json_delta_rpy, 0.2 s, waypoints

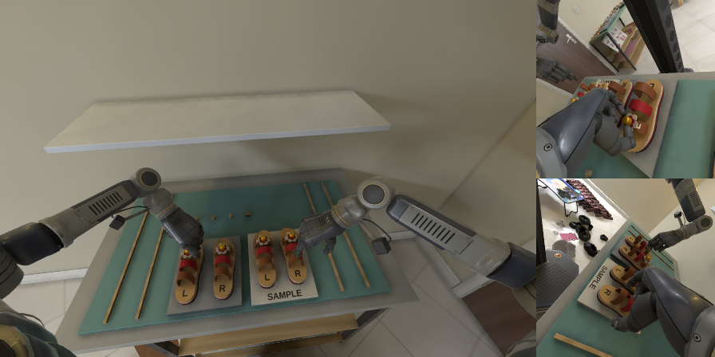R 400 -100 138, 0 0 -100, -17 99 0, 43, tips 15 7 125, 15 87 125, 7 43 74, -10 40 66, -22 39 59. L 412 253 88, -4 -5 -100, 54 84 -6, 13, tips 17 -28 107, 17 -67 108, 6 -44 74, -10 -40 66, -21 -39 59. Base. Camera 117 5 669, 73 4 -68, 5 -100 0

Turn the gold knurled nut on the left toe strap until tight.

{"right": {"position": {"x": -0.1, "y": -0.1, "z": 0.1}, "grip": 0.44, "thumb": {"thumb_x": -0.2, "thumb_y": -0.6, "thumb_z": 0.1}, "middle": {"middle_x": 0.0, "middle_y": 0.0, "middle_z": 0.1}, "ring": {"ring_x": 0.0, "ring_y": 0.0, "ring_z": 0.1}, "little": {"little_x": 0.2, "little_y": 0.0, "little_z": 0.1}}, "left": {"position": {"x": 0.1, "y": 1.4, "z": 0.3}, "rotation": {"roll": 0.2, "pitch": 0.1, "yaw": 8.9}, "grip": 0.14, "thumb": {"thumb_x": -0.1, "thumb_y": -0.1, "thumb_z": 0.0}, "index": {"index_x": 0.0, "index_y": 0.5, "index_z": 0.3}, "middle": {"middle_x": -0.1, "middle_y": -0.3, "middle_z": -0.5}, "ring": {"ring_x": -0.1, "ring_y": 0.0, "ring_z": 0.0}, "little": {"little_x": 0.0, "little_y": -0.1, "little_z": -0.6}}, "base": {"forward": -0.1, "left": 0.1, "turn_left": 0.0}}
